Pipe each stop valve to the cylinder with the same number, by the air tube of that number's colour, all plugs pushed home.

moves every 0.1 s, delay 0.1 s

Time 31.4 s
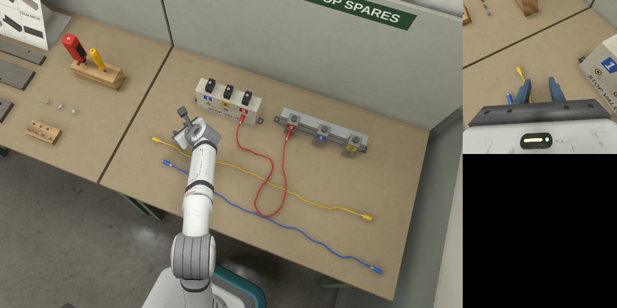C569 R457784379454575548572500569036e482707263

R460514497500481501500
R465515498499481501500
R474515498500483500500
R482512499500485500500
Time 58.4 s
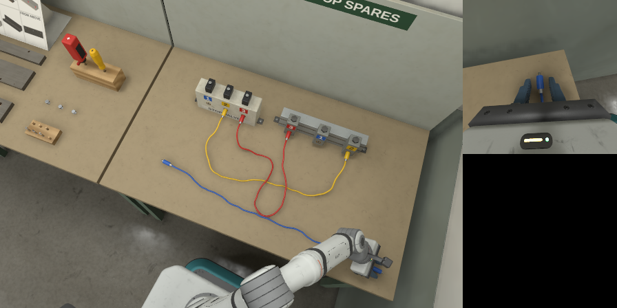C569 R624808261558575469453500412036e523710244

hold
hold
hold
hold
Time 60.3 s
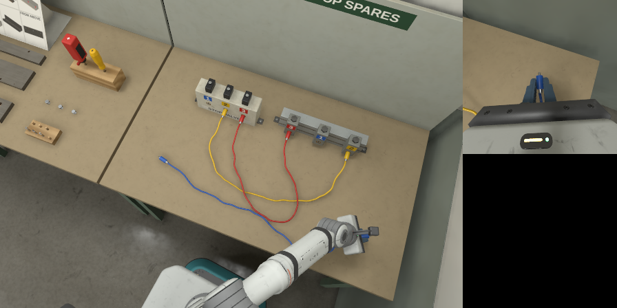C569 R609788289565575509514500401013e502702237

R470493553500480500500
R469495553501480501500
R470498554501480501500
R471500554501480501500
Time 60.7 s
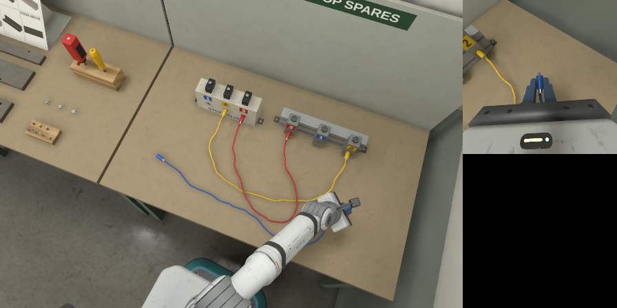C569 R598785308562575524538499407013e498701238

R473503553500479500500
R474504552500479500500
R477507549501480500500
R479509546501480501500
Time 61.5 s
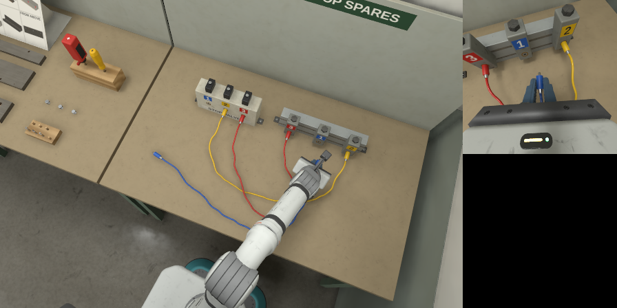C569 R577790348537575555583500444013e504706252

R498511513501488501500
R500507507501492500500
R500502502
hold
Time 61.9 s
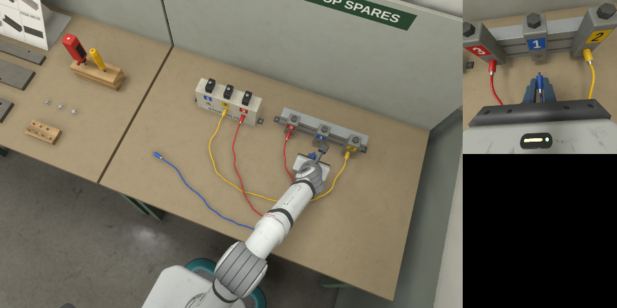C569 R575795357524575562593501462013e508708257

R500500500
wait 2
R502500504
R505500508
R507500512499500500500
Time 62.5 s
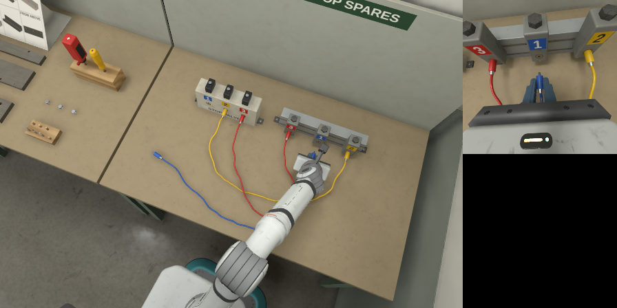C569 R576795357524575562593501463013e509709257

R507498513
R505499513
R505499512
R504500511
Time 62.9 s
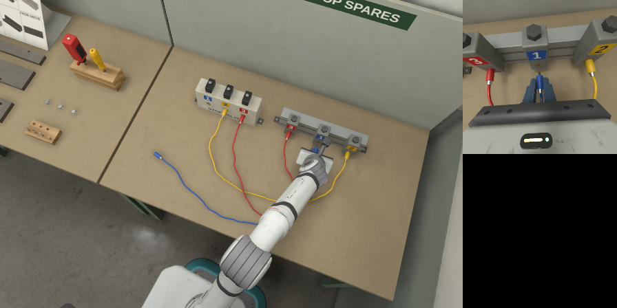C569 R578795363524575561593500463013e511711261

R504500511
R504500511501500499500
R504499511
R505499512502500499500
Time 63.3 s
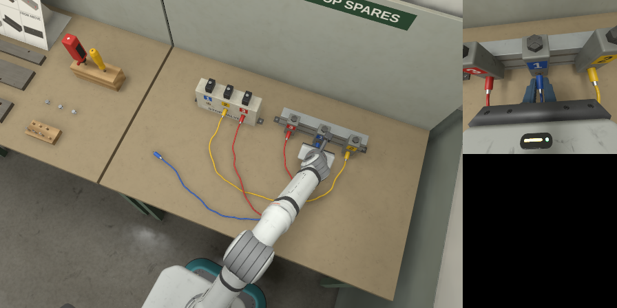C569 R580795367524575561593500463013e513713264

R505499514503500499500
R504500511
hold
R504500511
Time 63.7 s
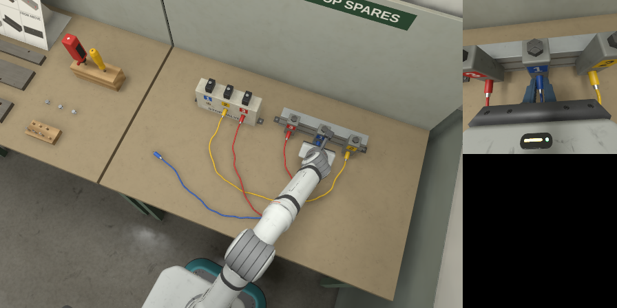C569 R580795368524576561593500463013e514714265

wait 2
R504500513500500500500
R505500513498500500500
R505500514499500500500
R505500513
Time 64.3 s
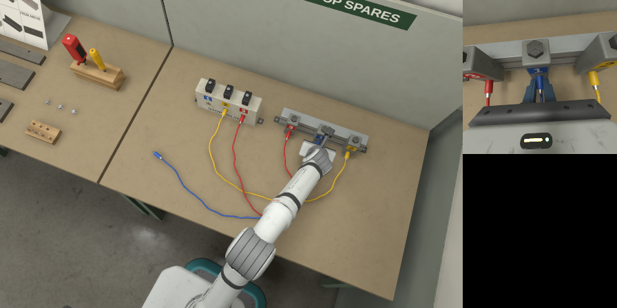C569 R580795368523579557593500463013e514715266

R503500508502500499500
R501500504502500499500
R500500500501500499500
R499500498
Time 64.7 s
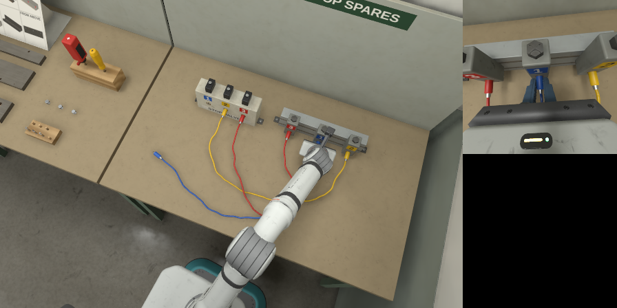C569 R580795368523579557593500463013e514715266

R499500498500500500500
hold
hold
R499500498500500500523
hold
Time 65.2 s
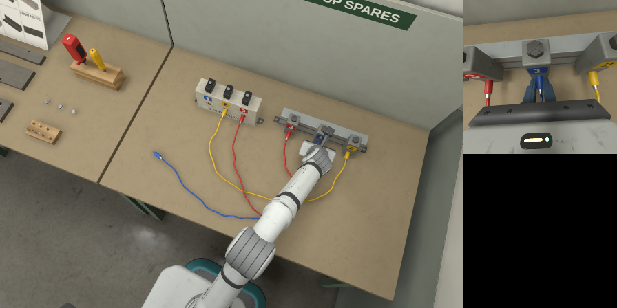C569 R580795368523579557593500463013e514715266

hold
hold
hold
hold
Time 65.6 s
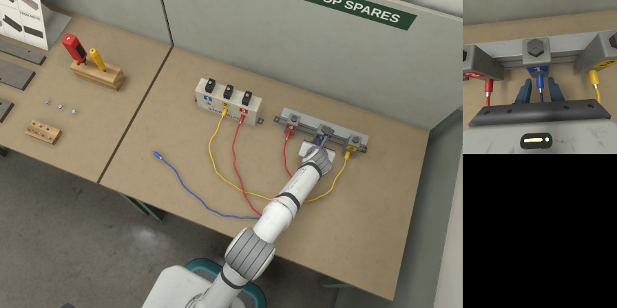C569 R580795368523579557593500463036e514714266

hold
hold
R497493495500497500500
R494487491500493500500
R488481488501487500500
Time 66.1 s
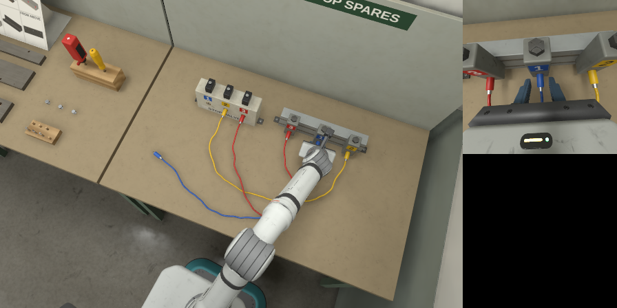C569 R580795367522579558593500464036e513714265

R481480488501483500500
R470480488501481500500
R460482488501481501500
R450485491501482501500
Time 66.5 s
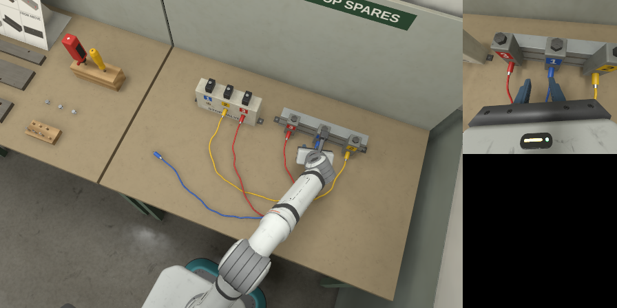C569 R570786361507578562599500489036e510710258

R445488493501483500500
R442491495501485500500
R442494496500486501500
R442496497500488501500
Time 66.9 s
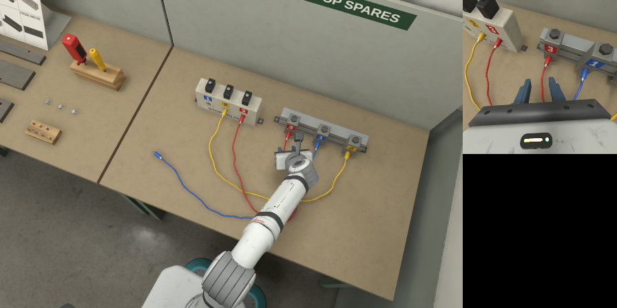C569 R547781359492577563599500512036e501705251

R442498498501489501500
R442499499501489500500
R442500500500490500500
R442501500500490501500
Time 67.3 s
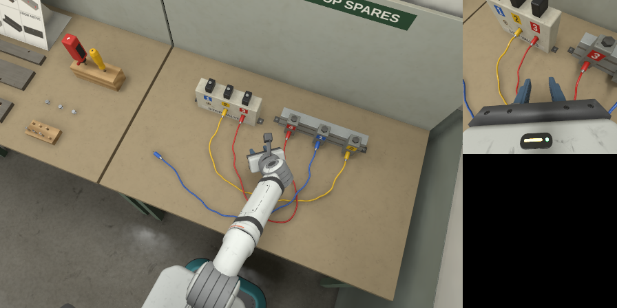C569 R526780358483576562597500526036e493702245

R442501500500491501500
R443502500500491501500
R443503501501491500500
R443504501501491500500
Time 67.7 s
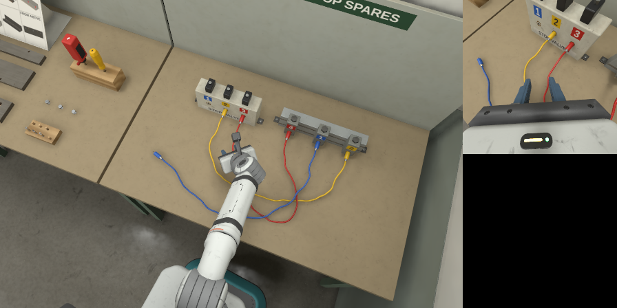C569 R498781358474576559592500540036e487700242

R443505502500491501500
R443505502500490501500
R443506502501490501500
R443507502501490501500
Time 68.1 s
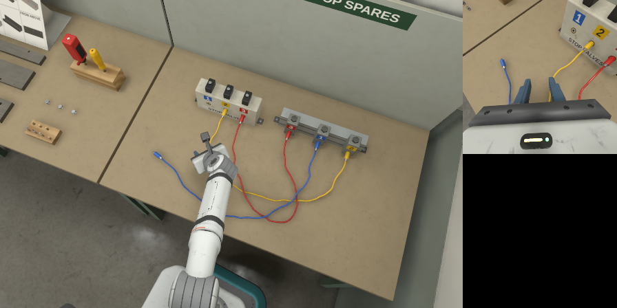C569 R474783359466576556585500552036e484700242

R444509502500490501500
R444511503500489501500
R445512503501488501500
R452514502501487501500
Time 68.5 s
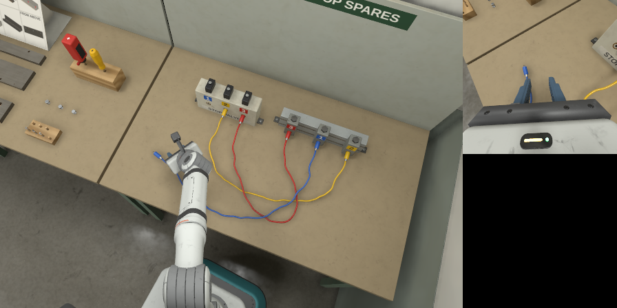C569 R450788359457575550577500564036e480701246

R462515502501487501500
R477512501501490501500
R489508501500494501500
R497503500500497501500
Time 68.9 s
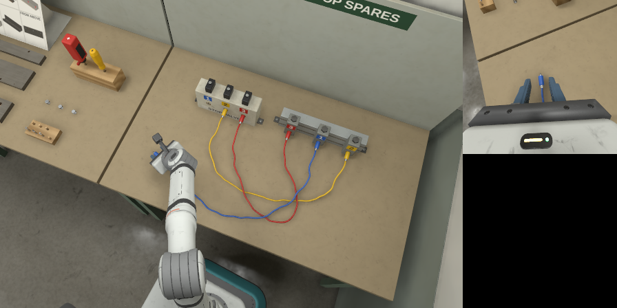C569 R436793360449574544566500575036e477703253

hold
R501500500
hold
hold
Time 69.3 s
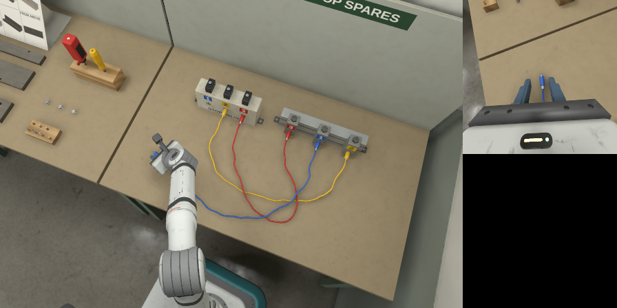C569 R436794360448574543564501577036e477704255

hold
R498505502
R497512505500499499500
R495520507
R495524507
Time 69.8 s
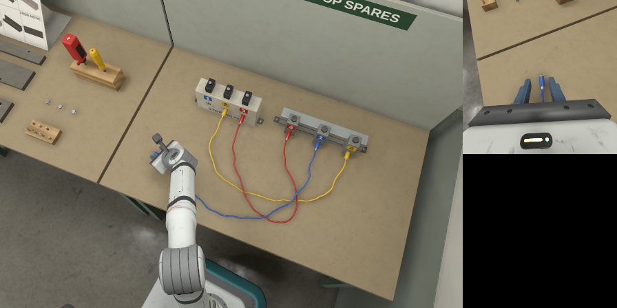C569 R436796361448574543564501577036e476705257

R496525505500499500500
R497521504
R499514502
R499509500
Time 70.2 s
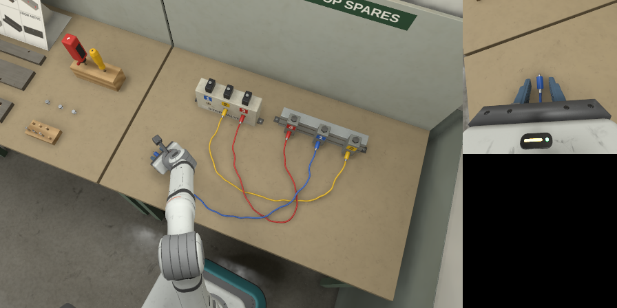C569 R434805363448574542563500578036e475708264

hold
R500501500
hold
hold
hold
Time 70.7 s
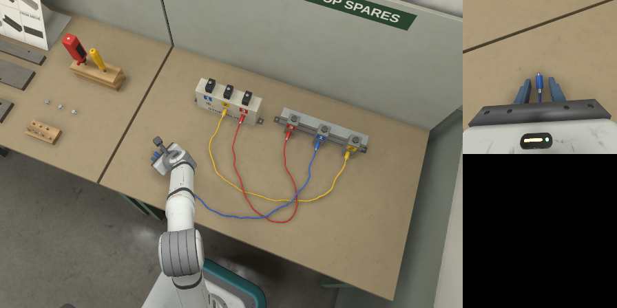C569 R434808364448574542563500578036e474708266

R500500500500500500464
hold
hold
hold
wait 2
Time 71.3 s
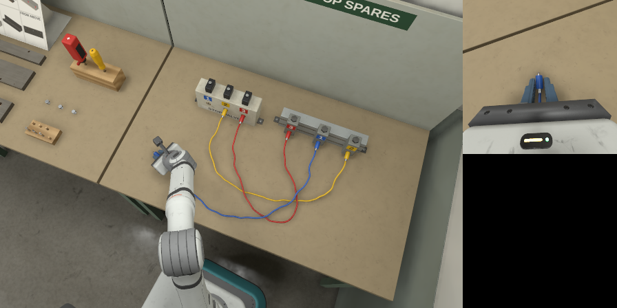C569 R434808364448574542563500578015e474708266

hold
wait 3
R501492501500504500500
R502483502500508500500
R505474503501513500500
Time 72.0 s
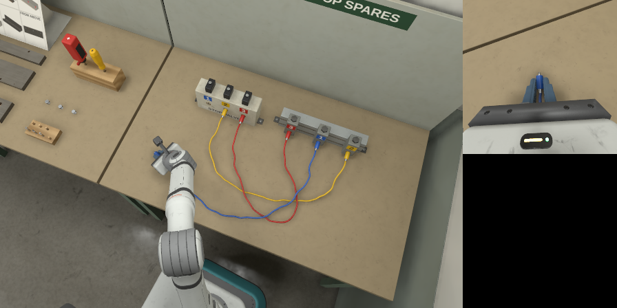C569 R434808364448574542563500577013e474708265

R509471506501516500500
R514471509500518499500
R517474511500518499500
R520478513500518500500
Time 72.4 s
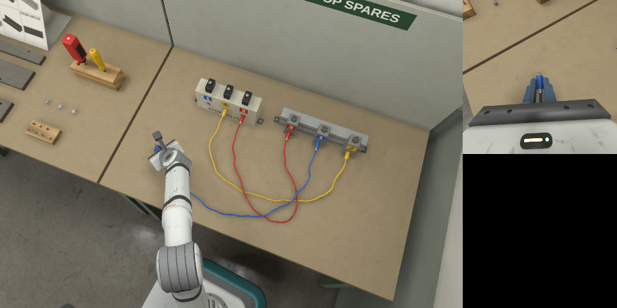C569 R437796366459574553579500561013e475705256

R522481514500519500500
R524484517500519500500
R525487518501519500500
R528491519500519500500
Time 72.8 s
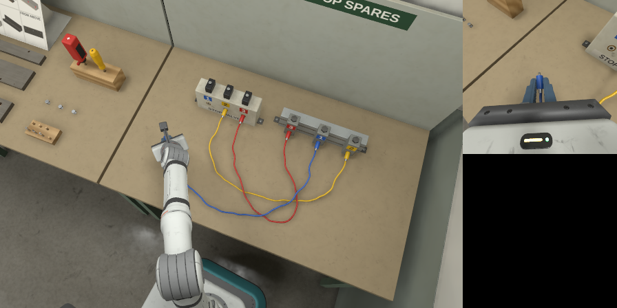C569 R446788372474574562592500538013e475703253

R528494519500519500500
R528498520500519500500
R528501520501519500500
R527504521501519500500
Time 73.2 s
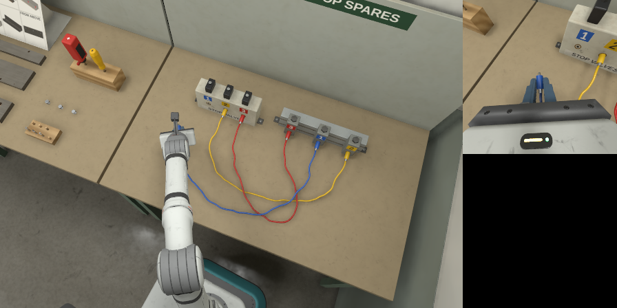C569 R458785380492574566599500513013e475705257

R525507521500519500500
R523511521500519499500
R522513520500518499500
R518515518501516500500
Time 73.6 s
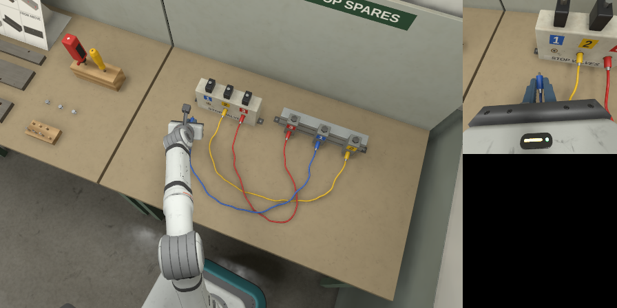C569 R468788389510574566599500486013e474708265

R513515515501514500500
R508512510500511500500
R504508506500507500500
R502503503
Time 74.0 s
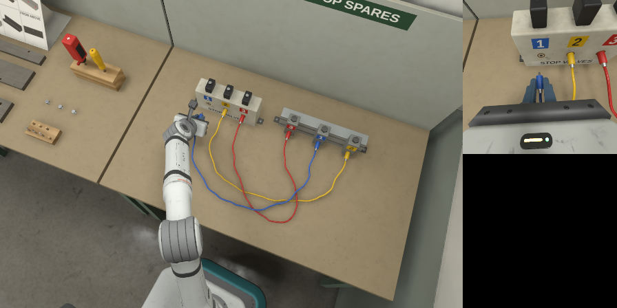C569 R474794395523574563594500466013e473713274

R500501500500501500500
hold
hold
R500500500
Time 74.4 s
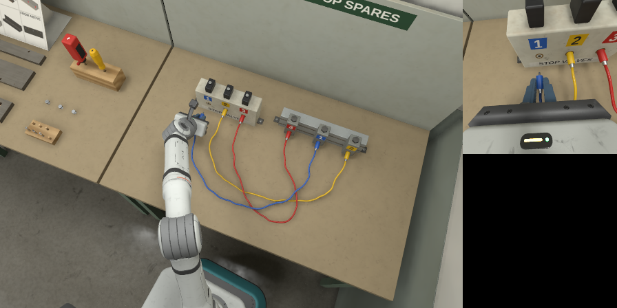C569 R474795396525574563593500463013e472714275

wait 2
R503499504
R505499509
R507500513499500501500
R507500514
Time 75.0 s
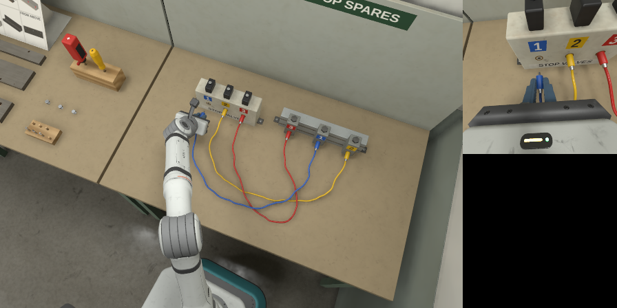C569 R475795397525574563593500464013e473715276

R507500514
R505499512
R504500511
R504499510
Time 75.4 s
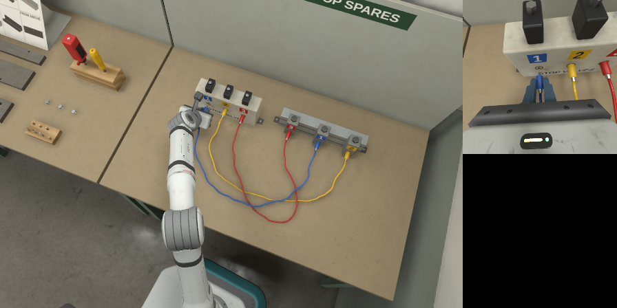C569 R478795403524575562593500464013e474717281

R504500510501500500500
R504500512502499499500
R505500513
R505500515503500499500
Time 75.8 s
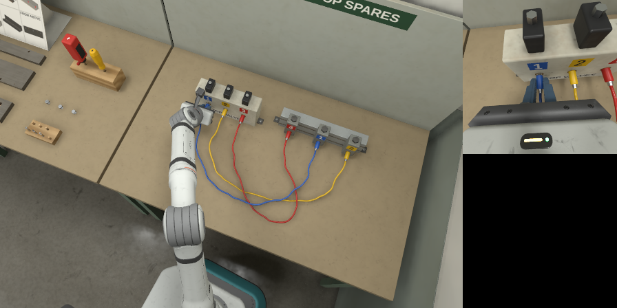C569 R479795406524575562593500463013e474719283

R504500512
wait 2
R505500513
R505500514
hold
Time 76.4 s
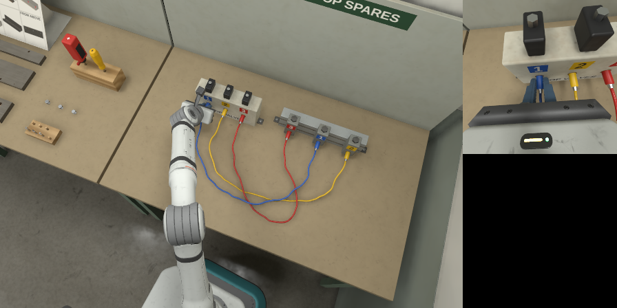C569 R480795407525574562593499463013e474720285

R505501513
R503500509502499500500
R502500504
R500500501501500500500
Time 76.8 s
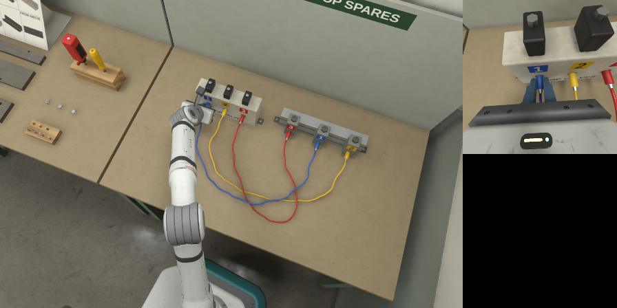C569 R480795407525575562593500463013e474720284

R499500499500500501500
R499500498
hold
hold
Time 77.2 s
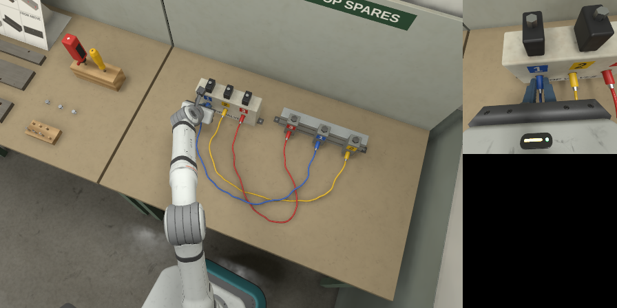C569 R480795407524575562593500464013e474720284

R499500498500500500523
hold
hold
hold
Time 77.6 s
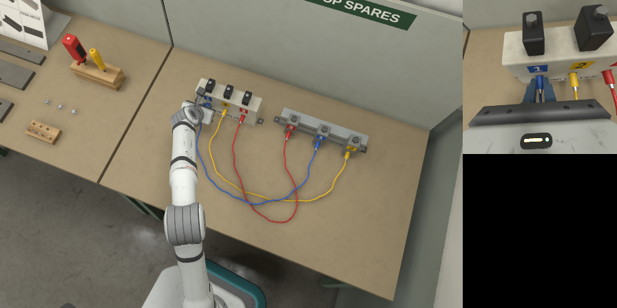C569 R480795407524574563593501464016e474719284

hold
hold
hold
hold
R498491495
